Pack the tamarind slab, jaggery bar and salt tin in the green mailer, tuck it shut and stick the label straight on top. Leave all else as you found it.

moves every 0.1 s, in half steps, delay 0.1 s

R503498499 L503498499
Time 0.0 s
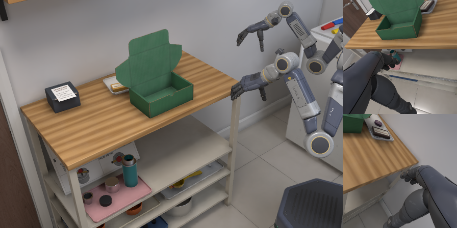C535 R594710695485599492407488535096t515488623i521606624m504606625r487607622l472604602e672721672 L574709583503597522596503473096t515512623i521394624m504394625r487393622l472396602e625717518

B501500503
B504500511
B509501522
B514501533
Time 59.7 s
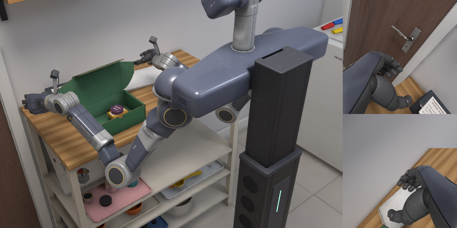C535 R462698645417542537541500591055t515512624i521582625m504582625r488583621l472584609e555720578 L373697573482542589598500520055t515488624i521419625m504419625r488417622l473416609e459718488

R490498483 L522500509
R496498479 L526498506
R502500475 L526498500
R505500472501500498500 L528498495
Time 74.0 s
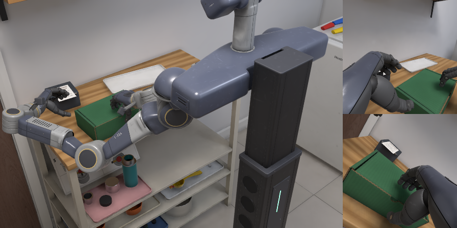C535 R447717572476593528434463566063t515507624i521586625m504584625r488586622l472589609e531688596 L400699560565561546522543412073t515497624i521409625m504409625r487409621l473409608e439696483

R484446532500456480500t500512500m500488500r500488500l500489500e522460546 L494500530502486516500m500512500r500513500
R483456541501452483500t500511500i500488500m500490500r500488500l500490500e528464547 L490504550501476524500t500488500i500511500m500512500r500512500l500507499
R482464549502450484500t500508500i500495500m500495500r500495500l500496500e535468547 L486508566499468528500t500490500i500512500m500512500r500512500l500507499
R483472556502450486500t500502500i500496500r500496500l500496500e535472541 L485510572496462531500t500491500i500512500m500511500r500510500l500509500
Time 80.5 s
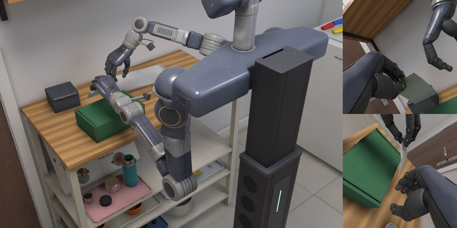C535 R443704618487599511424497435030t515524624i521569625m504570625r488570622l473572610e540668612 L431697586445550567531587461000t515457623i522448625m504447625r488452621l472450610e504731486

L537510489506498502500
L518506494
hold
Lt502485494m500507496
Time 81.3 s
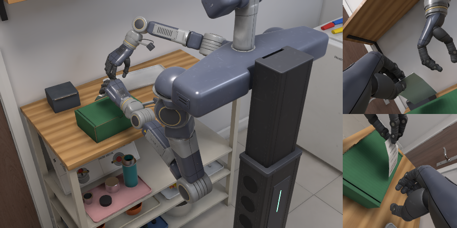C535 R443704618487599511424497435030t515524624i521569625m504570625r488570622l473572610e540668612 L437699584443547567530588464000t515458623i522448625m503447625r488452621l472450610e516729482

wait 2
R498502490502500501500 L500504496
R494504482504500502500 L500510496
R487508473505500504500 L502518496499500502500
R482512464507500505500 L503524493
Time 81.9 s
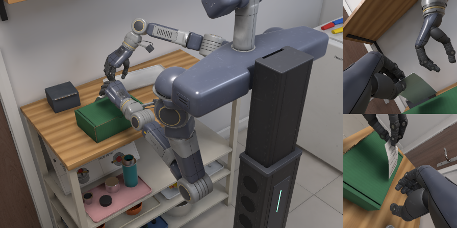C535 R441705616486598513424498435030t515524624i521569625m504570625r488570622l473572610e540669612 L437701583443547567530588464000t515458623i522448625m503447625r488452621l472450610e516729481

R479516457507500505500e494510493 L507530488
R478516454507500505500e492506492 L511534485
R478516454506502507500 L513536484
R477516456506502507500 L513536484
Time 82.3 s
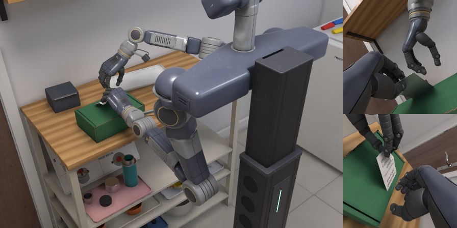C535 R436709607482597518424498435030t515524624i521569625m504570625r488570622l473572610e539671611 L438708581442546567529589464000t515458623i522448625m503447625r488452621l472450610e521728478

R479518457507500505500 L512536486t501485494i498514494m501507496
R479520461505500504500 L509534489
R479520467503500503500 L506526492
R482522475503500503500 L504516495
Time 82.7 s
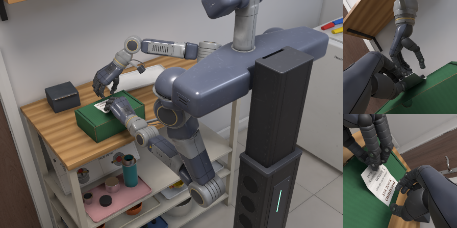C535 R430713598479595521424498436030t515524624i521569625m504570625r488570622l473572610e536674608 L441716578442546567529589464000t515458623i521448625m504447625r488452621l472450610e525726475

R487522484 L503508497
R495520491
R499516497
R501512498 Lt501485494r500502499
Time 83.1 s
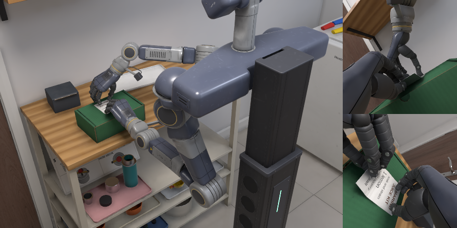C535 R428718595478595522424498435030t515524624i521569625m504570625r488570622l473572610e534676605 L441718578442546567529589464000t515458623i521448625m504447625r488450621l472450610e526726474

R503510499
R503512499i500501501
Ri500502501
hold
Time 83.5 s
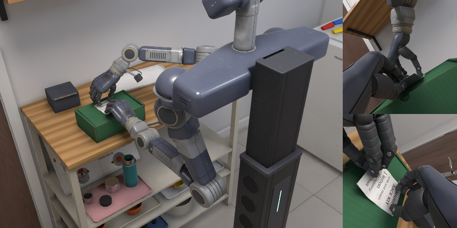C535 R428719595477595522424497435030t514524624i521568625m504570625r488570622l473572610e534677604 L441718578442546567529589464000t515458624i521448625m504447624r488451621l472450610e526726474

hold
Rt501501500i501503501 Lt501492497i499507497m501503498
Ri501504501 Lt501500500i500501500m500501500r500501500
Lt500501500i500498500m500498500r500498500l500498500
Rt501502500 Lt500503500i500497500m499497500r500497500l500497500
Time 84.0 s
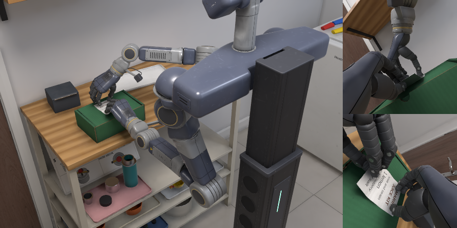C535 R428719595477595522424497435030t515524624i521568625m504570625r488570622l473572610e534677604 L441718578442546567529589464000t515459624i521447625m504447625r488451621l472450610e526726474

Ri501505501 Lt500504500i500496500m500496500r500495500l500495500
Lt500509500i500491500m500492500r500488501l500488500
Lt500510500r500489501
Lt500510500m500495500r500491500l500494499
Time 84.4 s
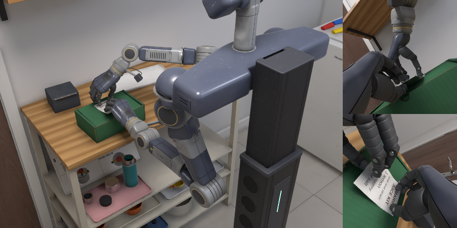C535 R428719595477595522424497436030t515524624i521568625m504570625r488570622l473572610e534677604 L441718578442547567529589464010t515466624i521441625m504441624r488442621l472441610e526726474

Ri500505501 Lt500507500m500497501r500496500l500495500
Lt500507501i500499500
Ri500506501 Ll500497500
Rt501501500 Lt500507501
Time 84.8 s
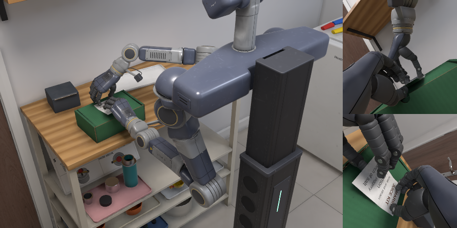C535 R428719595477595522424497435030t515524624i521568625m504570625r488570622l473572610e534677604 L441717578442546567529589464018t515470623i521437625m504437625r488436621l472434610e526726475

R502510501 L501502498t500506501
L501500498t500506502
Rt502501500
hold
L501502498
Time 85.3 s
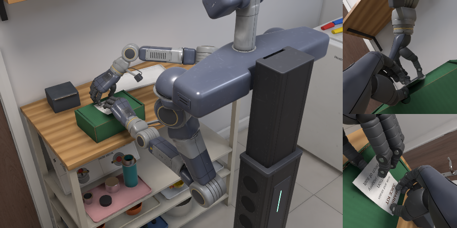C535 R428719595477595522424497435029t515525624i521569625m504570625r488570622l473572610e534677604 L441717578442546567529589464020t515471624i521437625m504437625r488436621l472434609e526726475

Ri501506501
L503502497t500504501
L506500492
L513500484
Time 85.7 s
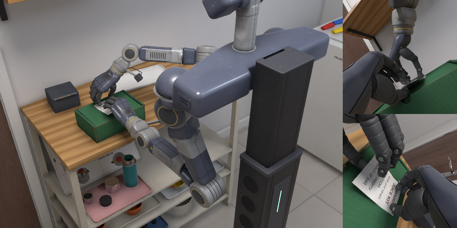C535 R428719595477595522424497435029t515525624i521569625m504570625r488570622l473572610e534677604 L441717578442546567529589464019t515471625i521437625m504437625r488436621l472434609e526726474

R503508499t501500499 L522498472t500504500
R503502499501500498500i500504501 L531496463t500510499i500494500m500494500r500494500l500494500
R504492502 L533490462t500511499
R509486493t499499501i499502501 L531480461t500511499i500493500m500493500r500493500l500493500
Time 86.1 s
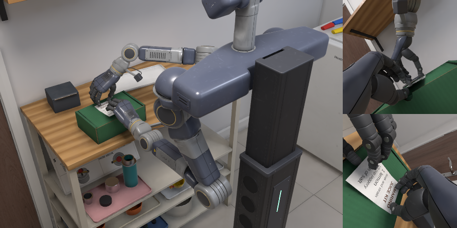C535 R428719595478595522424497435031t516525624i522572626m504570625r488570622l473572610e534677604 L445716573442546567529589464023t515474625i521436625m504435625r488435621l472433609e531723469

R519486480i499497500e515494517 L529468456t500518499i500488500m500488500r500489500l501490500
R528492469i500495499 L528456449t500525498i500481500m500482500r500481500l500481500
R529498467t499500500 L523450440t500521500i500476500m500476500r500481501l500478497
R522510474 L516450435t500518500i500475500m500478501r500473500l500480494
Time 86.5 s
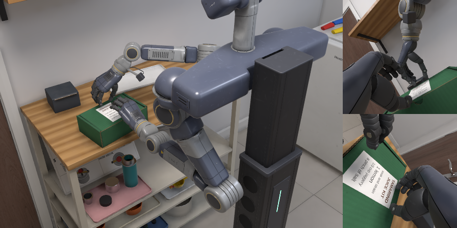C535 R431717591478595522424498435031t516524625i521572626m504570625r488570622l473572610e536676607 L451710563442547567529589464057t516493624i521421625m504421626r488421622l472418610e537716460

R512518488 L513450434t499510500i500483499m500480500r500482500l500486494
R504518495 L511456442l500492496
R502512501 L510466456i500497499r500495499l500496498
R504512502 L505478472
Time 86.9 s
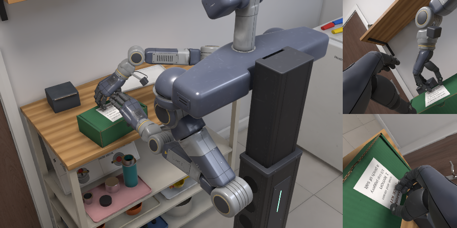C535 R434719587478595522424497435030t515524624i521569625m504570625r488570622l473572610e539679608 L454699549443547567529588464096t515512623i521396625m504395626r487396622l472397603e541704446

Ri500501500
R503506503
R501498503 L502500501
R505490498t501499500i500500501
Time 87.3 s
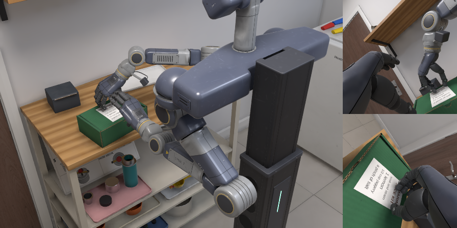C535 R434719588478595522424497435030t515525624i521569625m504570625r488570622l473572610e539679608 L455696546443547567529589464096t515512623i521395624m504393626r487393621l472396602e542701443

R511484489
R520486478
R529494467
R528504469i500500499
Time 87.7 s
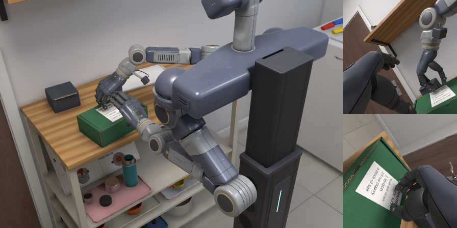C535 R436717585478595522424498435031t515524624i521570626m504570625r488570622l473572610e540678609 L455696546442547567529589464096t515512623i521395624m504393626r487393621l472396602e542700443

R518514482
R508516492e504504502
R502514496e502500501
R503512499
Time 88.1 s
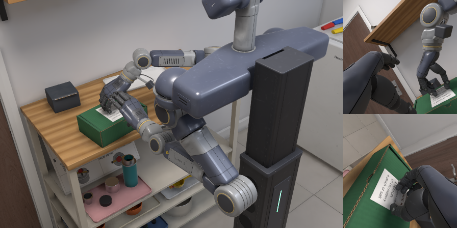C535 R440719581478595522424497435030t515524624i521569625m504570625r488570622l473572610e542680611 L455696546442547567529589464096t515512623i521395624m504393626r487393621l472396602e542700443

Rt500501500i500501501
R503508499t500503500m500499500
R502502501t501507499i501498500m500498500
R502490501t501503500i501502501m500502500r500503501l500503500
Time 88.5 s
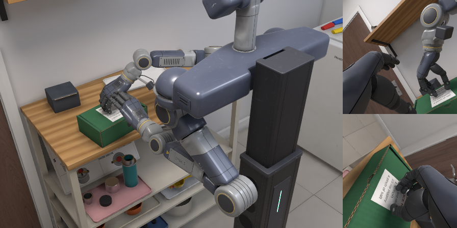C535 R440719581477595522424497435030t515524624i520568625m504570625r488570622l473572610e542680611 L455696546442546567529589464096t515512623i521395624m504393626r487393621l472396602e542700443

R503472499t500485502i500514502m500516502r500516502l499515499
R509454499t500466501i500530501m500532501r500524502l498527495
R520446504t500463498i500532498m500527501r500531499l499527493
R539446510i500520498m500520499l501517494
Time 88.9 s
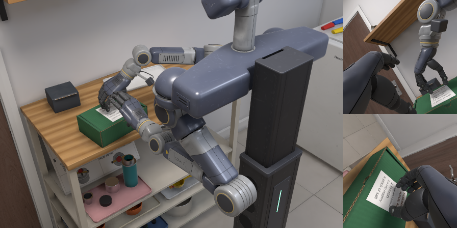C535 R440714581478595522424497435056t515513626i521583628m504585627r488584624l471587609e542678611 L455696546442547567529588464096t515512623i521395624m504393626r487393621l472396602e542700443

R558450518i500510497m500510498r500513498e541482532
R570452520i500504499l501502499e553486535
R573452522e552490531
R573454522e555488529
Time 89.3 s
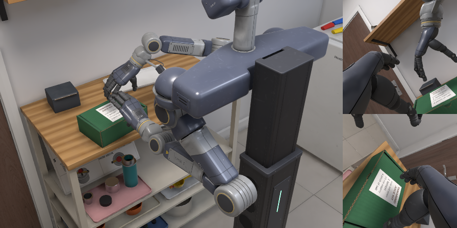C535 R451703584478595522424497435096t515488623i521605624m504605626r487607622l472604602e551674618 L455696546442547567529589464096t515512623i521395624m504393626r487393621l472396602e542700443

R574454520
R566458519
R551468513
R530480506
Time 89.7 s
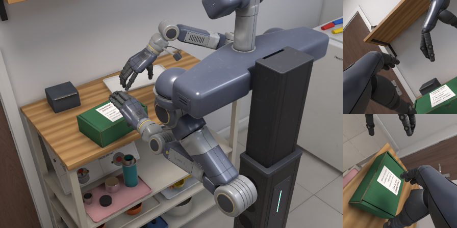C535 R467693589478595522424497435096t515488623i521606624m504606625r487607622l472604602e563672624 L455696546442547567529589464096t515512623i521395624m504393626r487393621l472396602e542700443

R512492503
hold
hold
hold
